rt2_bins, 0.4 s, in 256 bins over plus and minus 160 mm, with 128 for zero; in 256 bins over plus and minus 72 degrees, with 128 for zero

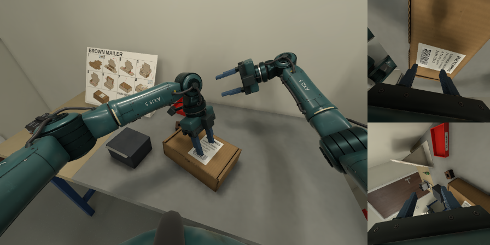R 645 -190 1070, 25 86 -45, -24 -39 -89, 60. L 444 -100 964, -26 -27 -93, 72 -69 0, 55. Base. Head -4 41. Camera 114 -6 1354, 75 -5 -66, -7 -100 0

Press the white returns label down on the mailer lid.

0 128 128 128 128 128 128 115 139 177 161 128 128 128 116 128 128 128 128 128
